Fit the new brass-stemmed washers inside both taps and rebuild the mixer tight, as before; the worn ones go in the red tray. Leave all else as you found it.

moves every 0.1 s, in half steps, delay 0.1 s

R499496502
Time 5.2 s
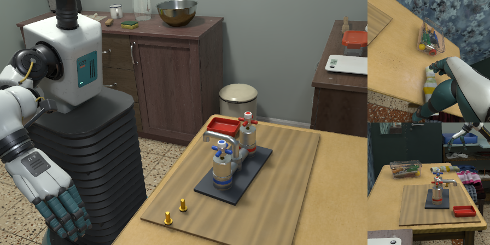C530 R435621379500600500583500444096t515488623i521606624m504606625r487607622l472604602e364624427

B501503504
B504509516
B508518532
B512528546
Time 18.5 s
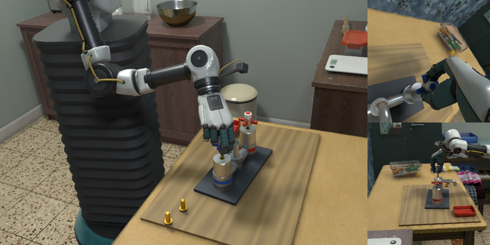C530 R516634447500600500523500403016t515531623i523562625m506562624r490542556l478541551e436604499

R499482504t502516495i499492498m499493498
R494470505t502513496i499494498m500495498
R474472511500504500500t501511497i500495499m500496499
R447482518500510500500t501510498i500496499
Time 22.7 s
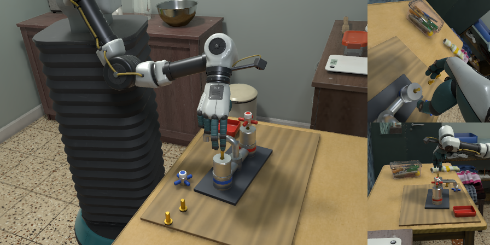C530 R516628448499600500477500403058t515510624i524584625m507583625r490540566l479539559e449601503

hold
hold
R498508501
R498524501
R499544502
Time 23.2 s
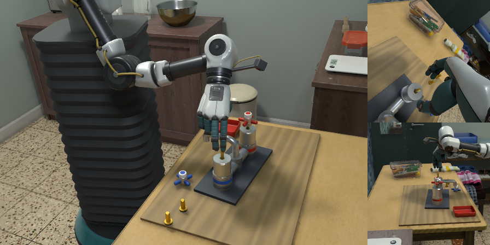C530 R516630448500600500477500403058t515510624i524584625m507583625r490540566l479539559e450601503

R499556502
R498554501
R497546503
R498532501
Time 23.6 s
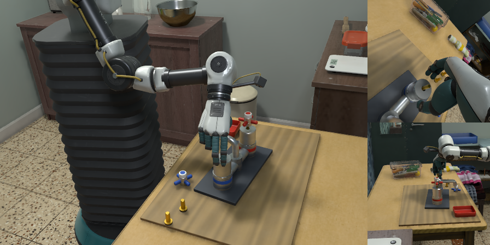C530 R516641448499600500477500403058t515510624i524584625m507583625r490540566l479539559e448602505

R499522502
R499508502
hold
hold
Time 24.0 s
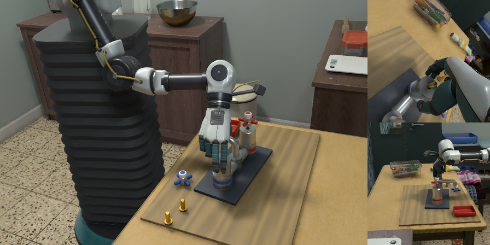C530 R516646448500600500477500403058t515510624i524584625m507583625r490540566l479539559e448603506

Rt500506500i500495500m499495500
hold
Ri500495500
Rt500504500i500495500m500496500
Rt500504500i500495500m500496500
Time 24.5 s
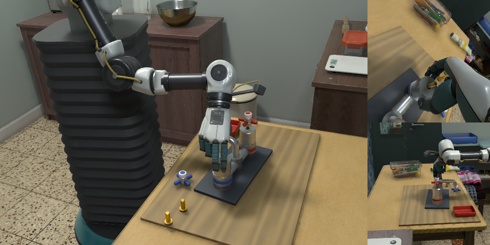C530 R516646448500600500477500403048t515516624i524578625m506578625r490540566l479539559e448603506

Ri500495500m500496500
Rt500501500i500499500m501500500
Rt500507499i499498499m500498499r500500499l500500499
Rt501513498i499495499m500496499r500500497l500500497
R499498502t501514498i499494499m500494499
R499492502t501514498i500492499m500493499r500500497l501500497
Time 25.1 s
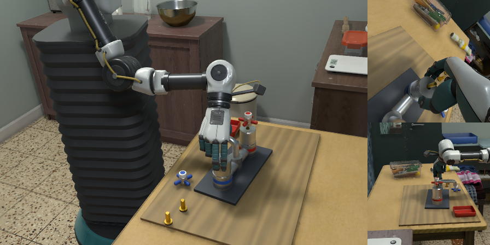C530 R516646448500600500477500403042t515518624i523575625m506576625r490540565l479539558e448603506

R499484502r500500497
R498472501l501501498
R498462501r500500497l500500498
R499452502
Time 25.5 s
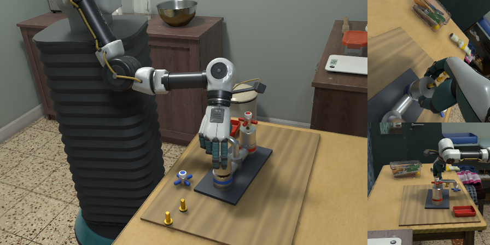C530 R516644448500600500477500403041t515519624i524574625m506575625r490540561l479540555e448603506

R499448502500496500500r500501497l500500498
R499446502500494500500
R498446501500494500500
R499446498500494500500r499501498l500501499
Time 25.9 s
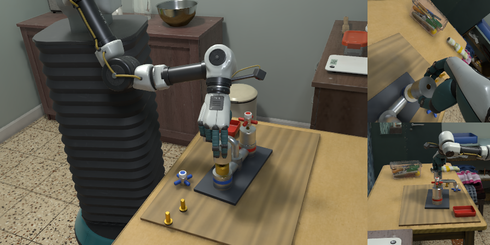C530 R516634448500600500479500402041t515519624i524574625m506575625r490541558l479540553e448602504

R498448487500494500500
R494464463500494500500
R490496433500494500500r500502499l500501499
R488526413500494500500
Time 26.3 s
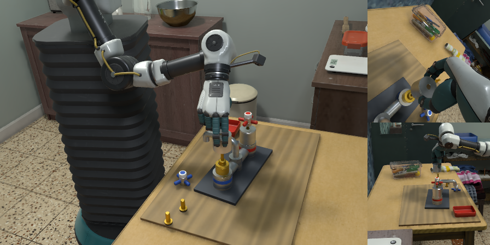C530 R515625444500600500483500401041t515519624i524574625m506575625r490542556l478541552e448600499

R487544409
R489560422499496498500
R493578440499494498500
R494586463498494499500
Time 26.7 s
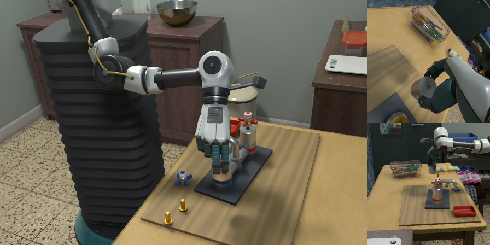C530 R513634426500600501487501401041t515519624i524574625m506575625r490543556l478542551e446595490

R496584486498494499500
R498570501498494499500
R498552506
R499534504498498499500
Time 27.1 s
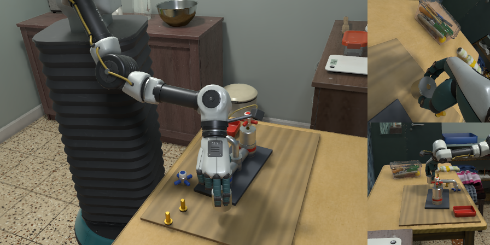C530 R513652421499600500491500400041t515519624i524574625m506575625r490543556l478542551e448596492

R499522502
R499514502
R499508502
R499502504
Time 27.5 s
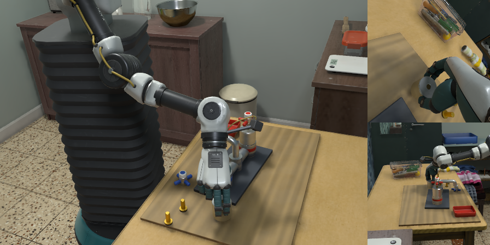C530 R513658421500600500492500400041t515519624i524574625m506575625r490543556l478542551e450595493

hold
R497496503
hold
R498496501
Rt502510498i499495499m500495498
Rt500504500i500498500m500498500
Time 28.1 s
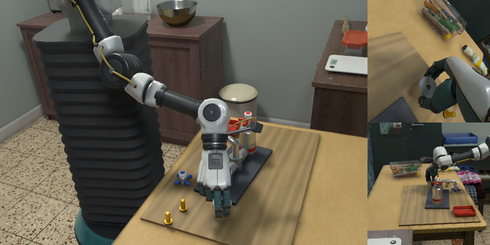C530 R513659421500600500492500400041t515519624i524574625m506575625r490543556l478542551e450595493

Rt500499500i500501500m500501500
R499494502t499497500i500503500m500503500
R499492504t500495500i500505500m500505500
R497482503t500492500i500508500m500508500r500498504l500498504
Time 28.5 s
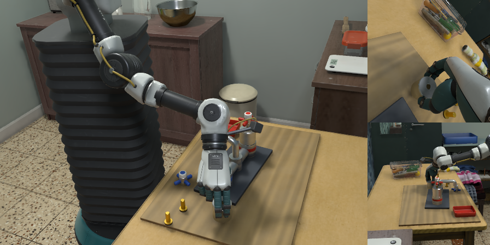C530 R513659421500600500492500400045t515517624i524576625m506577625r490543556l478542551e450595493

R498470501t500495500i500506500m500505500l500499503
R498452501500504500500r500498507l501498506
R499438504500510500500r500500504l501500503
R499424510500520500500i499500500r500500504l500500503
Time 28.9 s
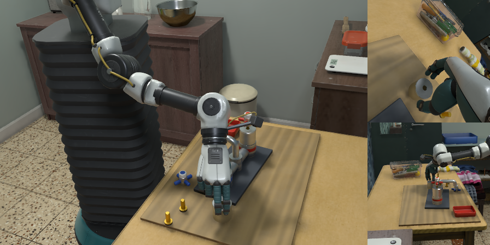C530 R513654421500600500491500400058t515510624i524583625m506583625r490541560l478540555e448596492

R503416520500528500500l500500502
R505422541500534500500r500500502
R505434562500536500500
R507448577500536500500r500499501l501500501
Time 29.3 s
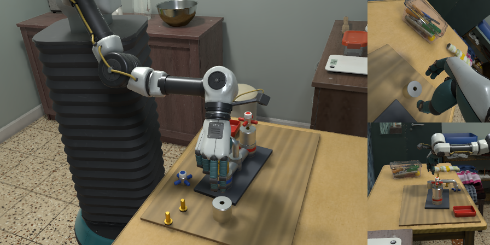C530 R513639425500600500473500404058t515510624i523583625m506583625r490541564l478540558e450594492

R508458581502534501500r500499501
R508468579502534501500
R507474569500532500500
R504488551499524502500
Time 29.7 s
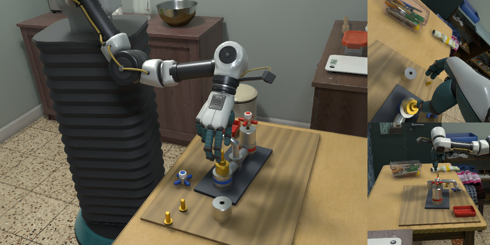C530 R515630441501600500449500414058t515510624i523583625m506583625r490540566l479540559e457595499

R503498534502516501500
R501502519502508501500
hold
hold
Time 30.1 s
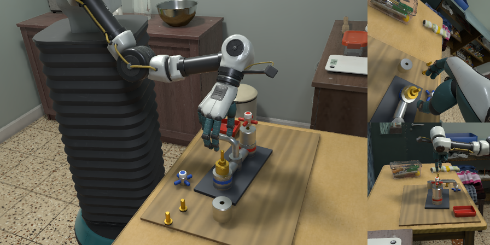C530 R516629448500600500439500421058t515510624i523583625m506583625r490540566l479540559e460595504

hold
R499502502500506500500t500506500i500495500m500495500
R498506501500512500500
R498512501500522500500i500495500m500495500
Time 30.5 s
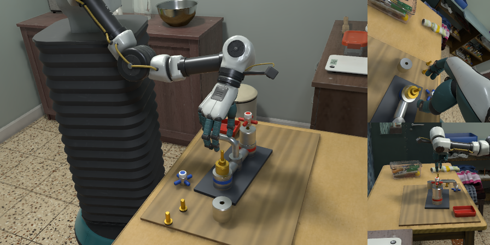C530 R516630448500600500436500423053t515513624i523581625m506581625r490540566l479540559e461595504

R498514501498528499500i500499500m500499500
R499518502498532499500t500507500i500497500m500497500r500500499l500500499
R499520502500534500500t500501500i500499500m500499500r500500501l500499500
R499528502500534500500t500506499i500495499m500495499r500500499l500500499
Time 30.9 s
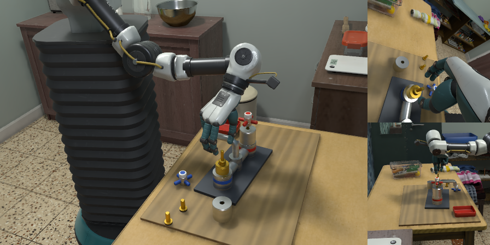C530 R516634448500600500422500437043t515519624i523577625m506577625r490540565l479539559e465592504

R498532501500534500500t500498500i501500500m500501500r500500501l500500501
R497532503500528500500i500501500m500501500
R497530503500522500500
R497530503500514500500
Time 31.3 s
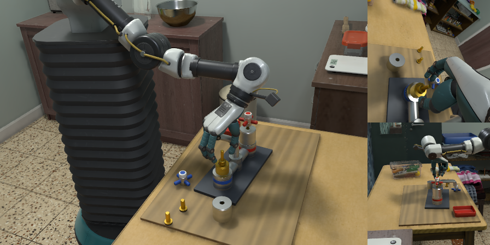C530 R516641448499600500410499456043t515518624i524576625m506577625r490540566l479539559e471586503

R499530502
R499524502
R497518503
R497508503
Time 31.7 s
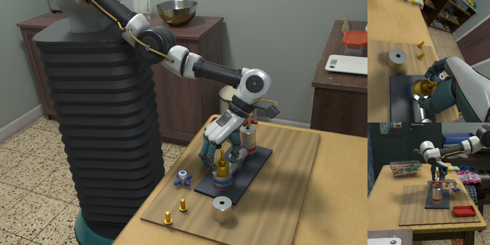C530 R516648448499600500408499461044t515517624i523577625m506577625r490540566l479539560e475582503

hold
hold
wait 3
Rt500505500i500496500m500495500
hold
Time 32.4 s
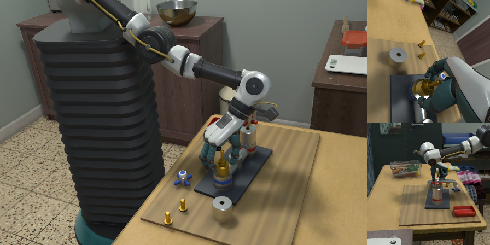C530 R516649448499600500408499460044t515518624i523577625m506577625r490540566l479539560e475582503

Ri500496500m500495500
Rt500504500i500496500m500495500
Ri500496500m500495500
Rt500499500i500496500m500501500
Ri500496500m500501500
Rt501513497i500495499m500493498r500500499l500500499
Rt502527493i499489497m499486496r500500497l501500497
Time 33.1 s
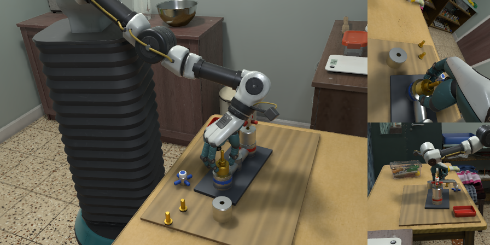C530 R516649448499600500408499460034t515522624i524569625m506571625r490540566l479539560e475582503

Rt502527492i499488496m499487495
R498496501501494498500m499487495r500500497l501501497
R497496503501482498500i498488497r500500497l501500498
R497496503498462499500r500500497l500500498
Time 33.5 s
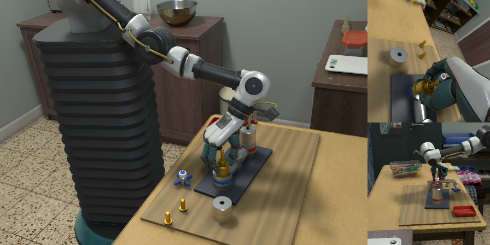C530 R516649448500600501409500458029t516525624i524568625m505569625r490540563l479540556e474582503

R498496501498442499500t501529490i498486496m500486495r500500497l500500498
R498496501500420500500t499532488i498483495m500484494r500500497l500500498
R500496500500402500500t498535486i498481494m500483493l500501498
R499496502500390500500r500501498l500501498
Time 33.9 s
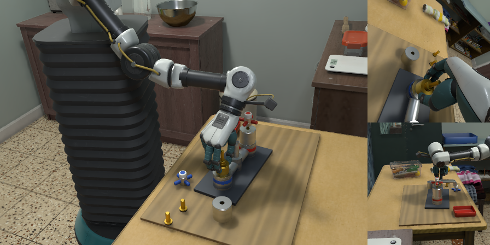C530 R516649448500600500438500421028t518525624i523569625m505568625r490540559l479540553e463594506

R498496501500386500500
R498496501500386500500r500501498l500501499
R498496501499386498500
R498496501501388498500
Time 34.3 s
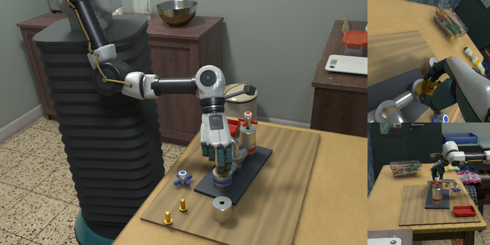C530 R516649448499600500515500401028t516525624i523568625m505568625r490541557l478541552e440605505

R498496501500388500500i499483495r499502499
R498496501500390500500
R498496501501398498500
R498496501502406499500
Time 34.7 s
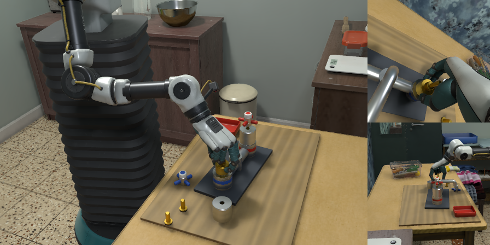C530 R516649448499600499582500442028t516525624i524568625m505569625r490543556l478542551e422603492

R500496500502412499500
R500496500502416501500
R500496500500420500500
R500496500502420501500
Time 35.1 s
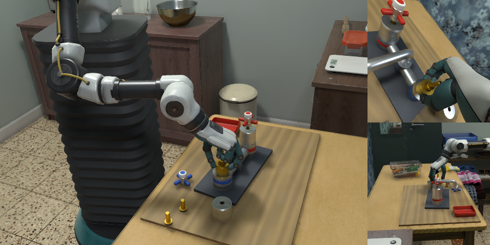C530 R515649448500600499600500502028t515525624i524568625m505569625r490543556l478542551e418594479

R500496500502420501500
R500496500502418501500
R500496500502410501500
R500496500502410501500
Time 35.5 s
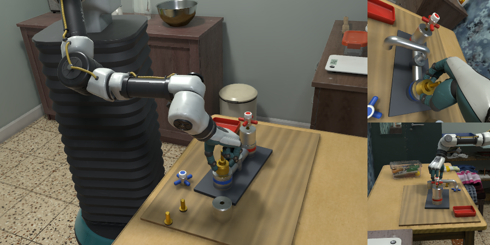C530 R515649448500600499582501557028t515525624i524568625m505569625r490543556l478542551e428589475

R502496501502420501500
R501496502502432501500
R501494504501452502500
R501494504501478502500
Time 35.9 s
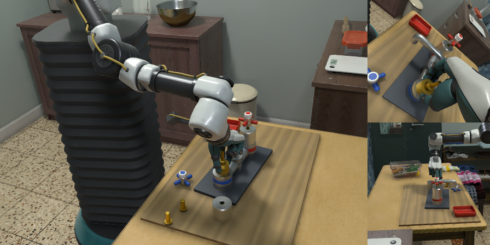C530 R515649448501600500541500591028t515525624i525568625m505569625r490543556l478542551e451582477

hold
hold
R497496503500500500500
hold
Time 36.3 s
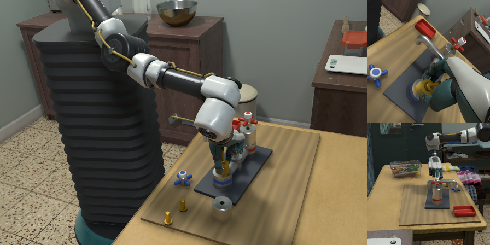C530 R515649448500600500535500594028t515525624i525568625m505569625r490543556l478542551e457578478

hold
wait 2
R501494504500504500500t500520494i498490497m501489496
R501494504500508500500t500502500i500499500m500499500
R501496504502512501500t500498500i500502500m500502500
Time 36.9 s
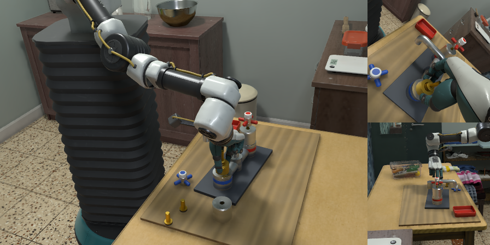C530 R515649448500600500536500593029t515525624i524568625m505569625r490543556l478542551e457579478

R501496502502518501500t500497500i500504500m499504500
R499496502499536502500t500493500i500507500m500507500r500499502l500499501
R497496503499556502500i499507500m500505500r500499504
R494496505500574500500t500497500i499503500m501501500r500499503l501498505
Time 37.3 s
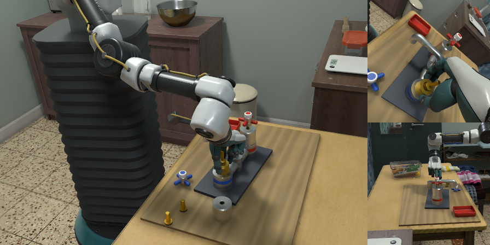C530 R516649448500600500549500587038t515520624i525573625m505574625r490542556l478541552e450582477

R496494505501586498500i499500500r500499506l500500504
R498494506501590498500t500501500i500498500l500499503
R501496504501586498500t500501500i500499500r500499505l500500502
R501498502501582498500r500500502
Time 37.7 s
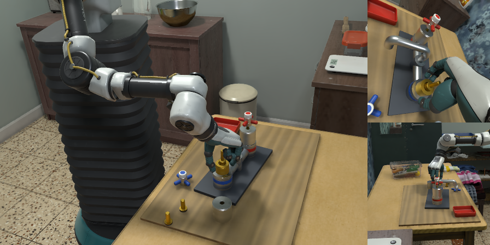C530 R515648448499600500589501546043t515517624i524576625m506575625r490541563l478540556e427589475

R499498502501582498500r500500502l501500502
R499498502500584500500
R499498504500586500500
R501498502500588500500l500500501
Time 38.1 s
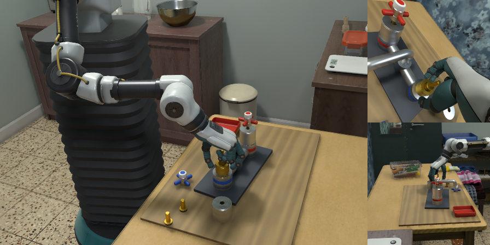C530 R516648448500600500599500488042t515518624i524575625m506575625r490540566l479539558e417594480

R499498502499594502500
R502498501499600502500
R502500501498604501500
R499500502499604502500
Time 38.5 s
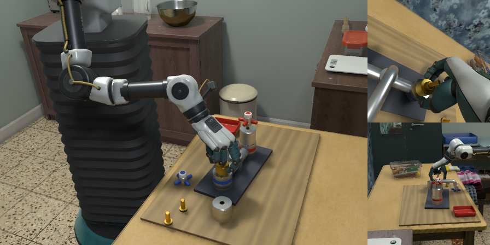C530 R515648448501600501571500430042t515518624i524575625m506575625r490540566l478539559e422603493

R499498502499602502500
R499498502499604502500
R499498502499604504500
R499498504501602504500
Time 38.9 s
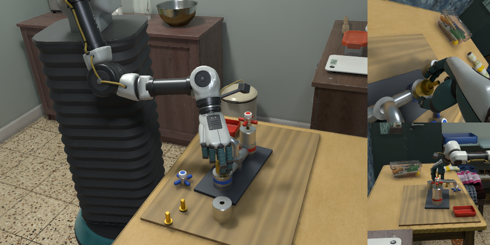C530 R516648448502600500505500400042t515518624i524575625m506575625r490540566l478539559e439605505

R501498504501604502500
R501496504501604502500
R499494504499596502500
R498494501499584502500
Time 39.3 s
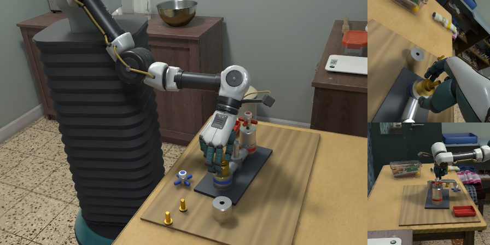C530 R516649448500600500435500424042t515518624i524575625m506575625r490540566l478539559e461596507

R496496501500564500500
R497494503500536500500
hold
R497494503
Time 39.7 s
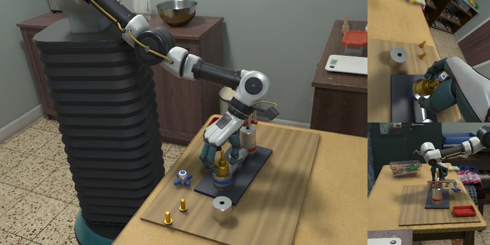C530 R516649448500600500408500461042t515518624i524575625m506575625r490540566l478539559e475582503

hold
Rt500504500i500497500m500496500
Rt500505500i500495500m500495500
Rt500505500i500495500m500495500
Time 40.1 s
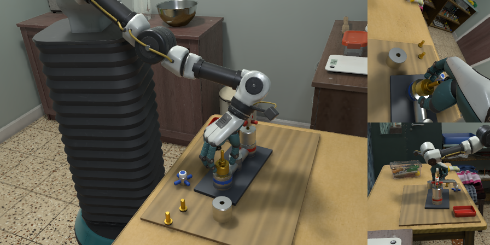C530 R516649448500600500408500461040t515519624i524575625m506574625r490540566l478539559e475582503

Rt500504500i500495500m500495500
Rt500499500i500498500m500498500
Rt500504499m500498499
Rt501510498i499496499m500496498r500500497l501500498
Rt501515497i499494499m500494498
R499496504500498500500i499494498m500494498r500500497l501500497
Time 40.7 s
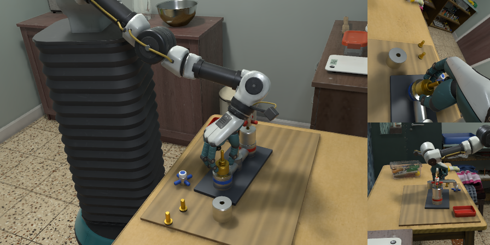C530 R516649448500600500408500461032t515523624i524570625m506569625r490540565l478539559e475582503

R499496502500476500500t501514497i499492498m500492498r500500497
R498496501500448500500r500500497l501500498
R497496503501424498500r500500497l500500498
R497496503501406498500r500500497l500500498
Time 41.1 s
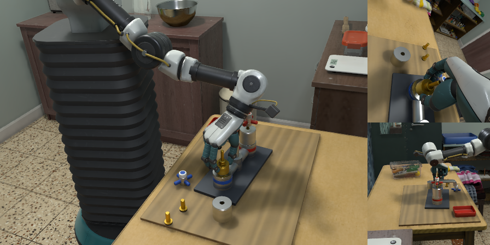C530 R516649448499600500416500446030t515524624i524570625m506569625r490540562l479540556e470588505

R499496502500398500500
R499496502498396499500r500501497l500501498
R499496502498396499500
R499496502500396500500
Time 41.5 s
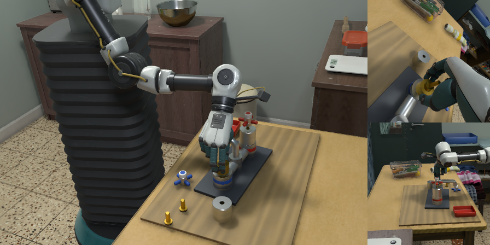C530 R516649448500600500471500404030t515524624i524569625m506569625r490540558l479540553e450602507

R499496502500396500500r500501499l500501499
R499496502501396498500
R499496502501396498500
R499496502500394500500r499501499
